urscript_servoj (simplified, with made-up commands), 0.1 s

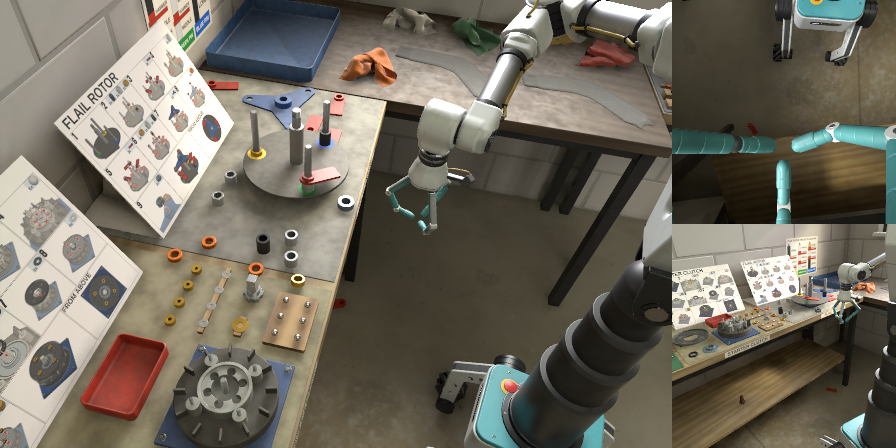R joints 79 45 -112 124 65 -71 21, 436 -133 761, -1 0 -100, 43 90 0, 20, tips 0 -16 167, 14 8 167, -14 8 168. Torso joints 371. Base. Camera 309 701 1624, 25 -64 -73, -91 -42 5
servoj([1.3843, 0.7782, -1.9513, 2.1603, 1.1336, -1.2357, 0.3651])
rq_move(226)
set_thumb([0.000, -0.016, 0.167])
set_index([0.014, 0.008, 0.167])
set_middle([-0.014, 0.008, 0.168])
set_torso([0.371])
set_base([0.000, 0.000, 0.0000])

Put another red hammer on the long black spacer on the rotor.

servoj([1.2522, 0.7204, -2.0114, 2.0092, 0.9944, -1.1161, 0.3636])
set_middle([-0.014, 0.008, 0.167])
set_torso([0.373])
set_base([0.000, 0.000, -0.0002])
